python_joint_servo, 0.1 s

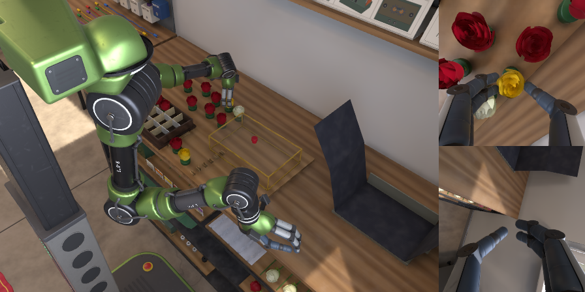R joints 58 -16 138 0 -110 -1, 280 -537 246, 42 -66 -62, 33 -52 79, 13, tips 0 -15 146, 12 14 146, -12 14 147. L joints -9 39 41 -34 -53 -122, 726 165 68, 0 0 -100, 83 56 0, 39, tips 0 28 145, 12 -29 147, -12 -28 146. Torso joints 779. Base. Camera -203 -835 1164, 46 53 -71, 74 -68 -3
right.servo_j([1.015, -0.287, 2.416, 0.004, -1.921, -0.010])
right.gripper.move(0.013)
right.move_thumb(0.000, -0.015, 0.146)
right.move_index(0.012, 0.014, 0.146)
right.move_middle(-0.012, 0.014, 0.147)
left.servo_j([-0.162, 0.675, 0.711, -0.586, -0.928, -2.137])
left.gripper.move(0.039)
left.move_thumb(0.000, 0.028, 0.145)
left.move_index(0.012, -0.029, 0.147)
left.move_middle(-0.012, -0.028, 0.146)
torso.move(0.779)
base.move(0.000, 0.000, 0.000)

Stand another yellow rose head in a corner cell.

right.servo_j([1.017, -0.288, 2.418, 0.005, -1.921, -0.012])
right.gripper.move(0.012)
left.servo_j([-0.160, 0.621, 0.901, -0.538, -1.041, -2.226])
left.gripper.move(0.024)
left.move_thumb(0.000, 0.021, 0.143)
left.move_index(0.012, -0.022, 0.145)
left.move_middle(-0.012, -0.022, 0.145)
